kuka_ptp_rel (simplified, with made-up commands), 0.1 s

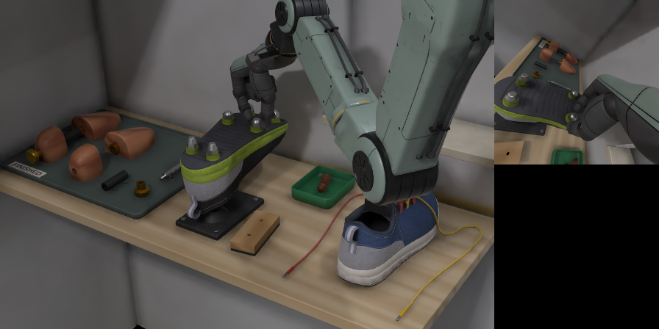R joints 38 15 102 8 -81 -15, 565 -318 977, -1 -3 -100, 93 -37 0, 15, tips 19 32 149, 20 80 150, 9 52 82, -13 50 74. Torso joints 754. Camera -183 850 1647, 48 -73 -49, -85 -53 -4

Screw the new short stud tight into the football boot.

PTP_REL {A1 0.95, A2 0.90, A3 -1.27, A4 3.70, A5 -1.36, A6 -8.14}
GRIP(12.9)
SET_thumb({thumb_x -0.2, thumb_y 1.1, thumb_z -0.5})
